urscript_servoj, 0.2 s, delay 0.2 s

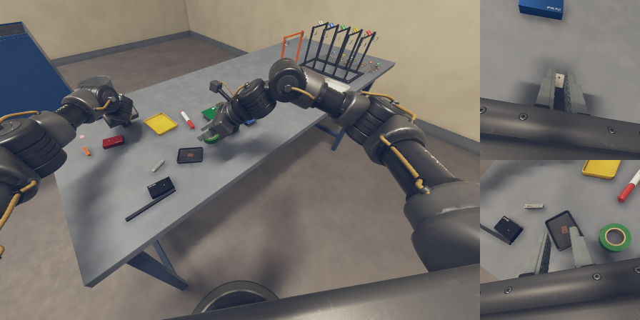R joints 80 22 -68 99 -59 -8 -91, 575 43 120, 25 73 -63, 95 -32 0, 29. L joints 83 22 -87 41 -48 -41 -52, 829 402 15, 62 43 -65, 57 -82 0, 14. Torso joints 645. Camera 127 -11 488, 65 -9 -75, -14 -99 0
servoj([1.3894, 0.3774, -1.1817, 1.7347, -1.0232, -0.1478, -1.5924]) # right
rq_move(189) # right
servoj([1.4448, 0.3912, -1.5222, 0.7147, -0.8390, -0.7102, -0.9119]) # left
rq_move(223) # left
set_torso([0.645])

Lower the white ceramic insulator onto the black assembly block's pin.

servoj([1.3899, 0.3777, -1.1814, 1.7370, -1.0238, -0.1488, -1.5907]) # right
servoj([1.4645, 0.4169, -1.5113, 0.7771, -0.8790, -0.7262, -0.8937]) # left
rq_move(227) # left
